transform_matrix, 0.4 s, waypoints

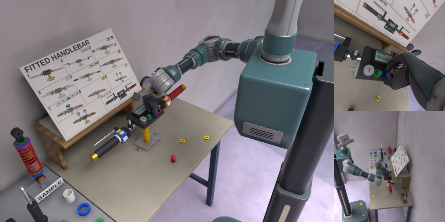R 494 -83 198, -8 -7 -99, 86 -52 -3, 21, tips 15 29 125, 24 64 125, 7 65 125, -10 42 58, -22 41 52. Base. Camera -6 695 924, 38 -69 -62, -89 -46 -3
matrix: 0.510 0.856 -0.080 0.494 0.854 -0.515 -0.068 -0.083 -0.099 -0.034 -0.994 0.198; gripper: 0.021; thumb: 0.015 0.029 0.125; index: 0.024 0.064 0.125; middle: 0.007 0.065 0.125; ring: -0.010 0.042 0.058; little: -0.022 0.041 0.052
base: 0.000 0.000 0.000

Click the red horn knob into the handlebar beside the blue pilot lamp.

matrix: 0.504 0.861 -0.075 0.494 0.858 -0.509 -0.073 -0.082 -0.101 -0.028 -0.994 0.229; gripper: 0.025; thumb: 0.015 0.027 0.124; index: 0.024 0.066 0.125; middle: 0.007 0.066 0.125; ring: -0.010 0.040 0.066; little: -0.021 0.040 0.058
